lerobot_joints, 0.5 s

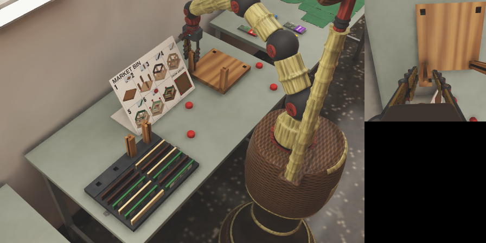R joints 27 43 21 64 0 53 72, 682 -326 941, -1 0 -100, -99 15 1, 44. Torso joints 286. Base. Camera -118 1140 2306, 34 -57 -75, -86 -50 0
{"j1.pos": 26.5, "j2.pos": 43.1, "j3.pos": 20.7, "j4.pos": 63.7, "j5.pos": -0.3, "j6.pos": 52.7, "j7.pos": 72.2, "grip.pos": 33, "t1.pos": 286.0, "forward.pos": 0.0, "left.pos": 0.0, "turn_left.pos": 0.0}

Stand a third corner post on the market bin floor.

{"j1.pos": 26.5, "j2.pos": 40.2, "j3.pos": 19.4, "j4.pos": 64.3, "j5.pos": -0.3, "j6.pos": 56.3, "j7.pos": 72.2, "grip.pos": 33, "t1.pos": 286.0, "forward.pos": 0.0, "left.pos": 0.0, "turn_left.pos": 0.0}
